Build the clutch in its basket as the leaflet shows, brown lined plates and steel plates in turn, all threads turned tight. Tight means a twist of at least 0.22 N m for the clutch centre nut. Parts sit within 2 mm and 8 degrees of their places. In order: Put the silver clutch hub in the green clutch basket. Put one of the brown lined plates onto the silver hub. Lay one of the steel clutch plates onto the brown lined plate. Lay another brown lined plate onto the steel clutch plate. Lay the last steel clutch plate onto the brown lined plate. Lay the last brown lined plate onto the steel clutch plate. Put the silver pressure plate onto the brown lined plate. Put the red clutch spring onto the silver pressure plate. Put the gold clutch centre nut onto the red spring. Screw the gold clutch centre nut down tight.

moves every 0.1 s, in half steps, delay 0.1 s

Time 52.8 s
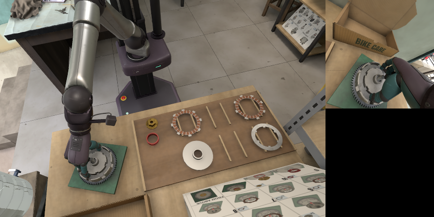C557 R431658298500600500479500402054t514500624i515594625m507543574r490540566l478539559e433584412

hold
hold
R503478503
R506456507
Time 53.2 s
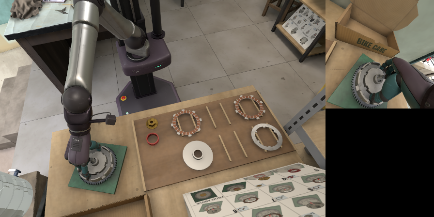C557 R431658298500600500481500402054t514500624i515594625m506544574r490540566l478539559e432584412

R516436512
R526432519t501504500i500495498m501500500
R553444530500496500500t501509495i500487487
R581460543500494500500t501512487i501487484
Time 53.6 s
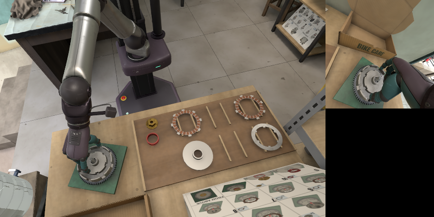C557 R434649300500600500481500402050t515502624i515590624m506543575r490540566l478539559e434582415

R607478554500490500500t501512483i501489485
R622492560500488500500t501509487i502491493
R626498561500486500500t501511493i501491498
R628502561500484500500t499503498i500499499m500500499
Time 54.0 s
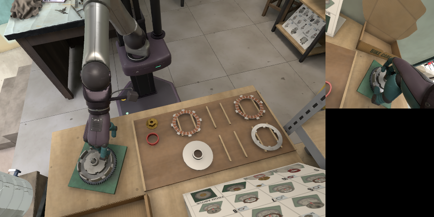C557 R452645309500600500487500401028t517516608i517574608m506544575r490540566l478539559e440577422

R626502561500484500500t500504499i500497500e527482536
R627502563499484498500t500502500
R626502561499484498500
R627502563502484499500t500502500
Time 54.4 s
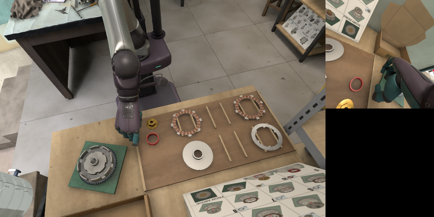C557 R473646319500600499496499400020t516522607i517570608m507544574r490540566l478539559e446573429

R626502561502484499500t500500499i500498499
R627502563502484499500t500501500i500500499
R626502561500484500500i500501500
R626502561500484500500i500501500
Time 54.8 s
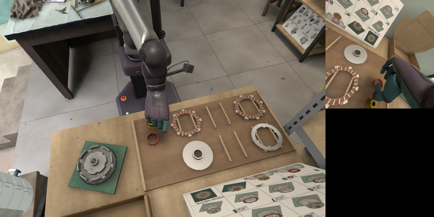C557 R495646330500600500505500400018t516523607i517569607m507544574r490540566l478539559e451572433

R626502561500486500500
R626502561499486498500
R626502561499484498500
R626502561499484498500e525508480
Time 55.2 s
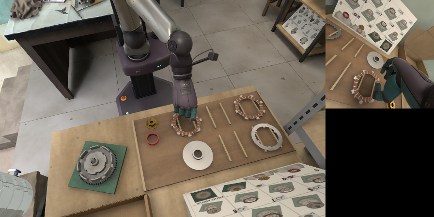C557 R517647340500600500514500401018t516524607i517570607m507544574r490540566l478539559e455571433

R626504561500484500500
R626504561500484500500
R624506562500484500500
R624510562500484500500
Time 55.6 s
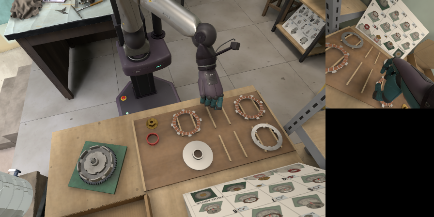C557 R539648350500600500523500403018t516524607i517570607m507544574r490540566l478539559e461573430

R622518562500486500500
R622526560499486498500
R614540556501486498500
R602552549501488498500e562532463
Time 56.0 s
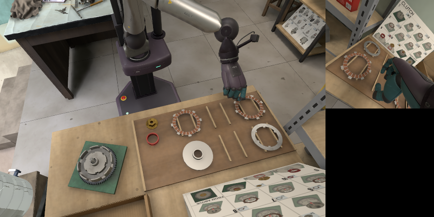C557 R560651360500600500532500405018t516524607i517570607m507544574r490540566l478539559e470576425

R576556538
R550552527
R523534514
R509518508
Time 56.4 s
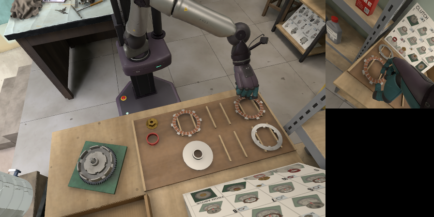C557 R573661367500600500535500407018t516524607i517570607m507544574r490540566l478539559e480581420

hold
hold
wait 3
R496498499
R495498497
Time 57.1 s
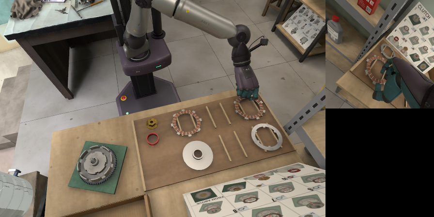C557 R574662367501600500535500407018t516524607i517570607m507544574r490540566l478539559e481582419

hold
hold
hold
R497510503
R497522505498500501500
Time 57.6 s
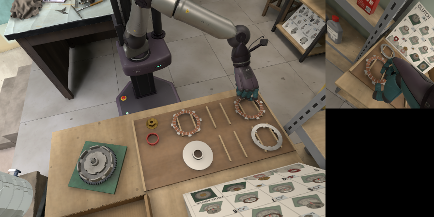C557 R573662366501600500536500407018t516524607i517570607m507544574r490540566l478539559e481582419

R497534505
R499536504
R499532502
R498522501
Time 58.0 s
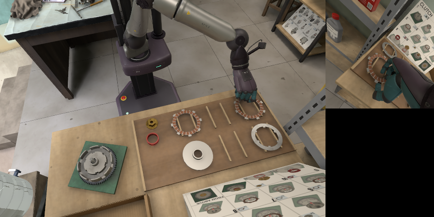C557 R573667367500600500536500407018t516524607i517570607m507544574r490540566l478539559e482582419

R496512501
hold
hold
Rt501505499i500496500
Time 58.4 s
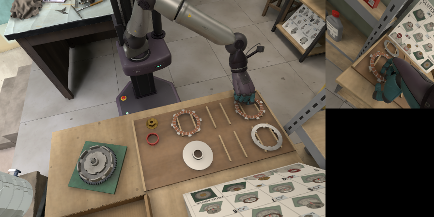C557 R573670367500600500535500406018t516524607i517570607m507544574r490540566l478539559e483583418

hold
Ri501496501
Ri500496500m500500501
Rt500501500i500495500
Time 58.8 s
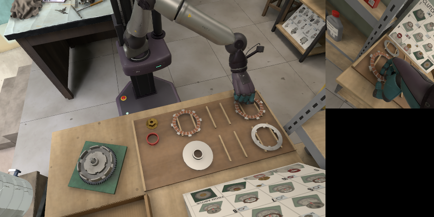C557 R573670367500600500535499407012t517528606i517566607m507543574r490540566l478539559e483583418

Rt500501500i500495500
Rt500502500i501495500
Rt500503500i500495500
Rt500501500i500499499
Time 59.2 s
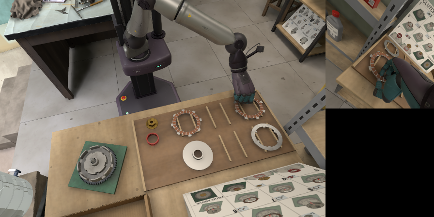C557 R573670367500600500535499407008t517530606i518561608m507543575r490540566l478539559e483583418

Rt500502499i500498498m500500498r500500499l501500499
Rm500500497r500500497l501500497
Rt501503499i501496499
R498498501m500500497r500500497
Rt500502499m500500497r500500497l500501498
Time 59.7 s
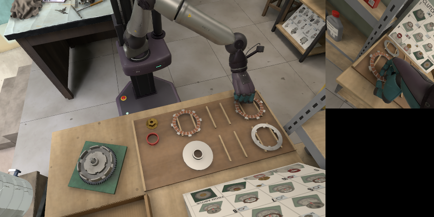C557 R573670367500600500535499407006t518531606i518561608m507543572r490540563l479539557e483583418

Rm500500497
hold
R498496501m500500497r500501498l500501498
R498482501
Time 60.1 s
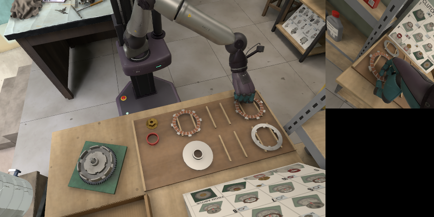C557 R573670367500600500536499407006t518532606i518561608m507544569r490540561l479540555e483583418

R498464501
R498434501
R494414500
R477406494
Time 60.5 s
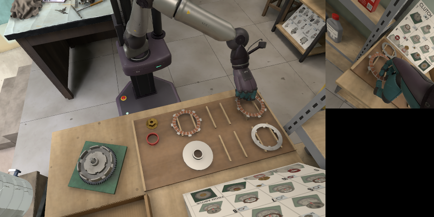C557 R573663367500600499536499407006t518532606i518561609m507544566r490541559l479541553e482582419

R456414486501502502500e456480515
R423430472498504501500
R399446461498508501500
R378464454496512499500
